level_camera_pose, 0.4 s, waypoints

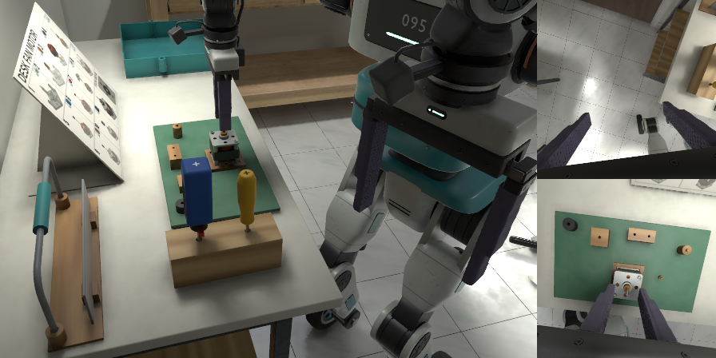R -82 530 904, 0 100 0, -25 0 97, 42. L 165 350 373, 0 100 0, -66 0 75, 128. Base. Camera 652, 2 61 79, 100 -3 0
R479633476500600500475500597042 L541588343500600500434500575128 B500500500

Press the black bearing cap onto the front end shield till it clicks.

R474631464500600500475500597042
